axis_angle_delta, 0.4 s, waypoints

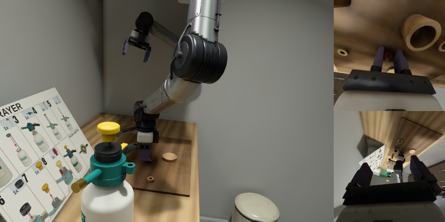R 262 -195 375, 16 39 -91, -92 -27 -28, 94. L 176 145 41, -1 0 -100, 4 -100 0, 28. Base. Camera 134 919 450, -3 -96 -29, -100 1 8

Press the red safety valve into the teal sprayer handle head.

right position: 0.0 0.0 0.0
left position: 0.0 0.0 -1.8; rotation: -0.14 -0.14 -0.98 0.3
base: 0.0 0.0 0.0
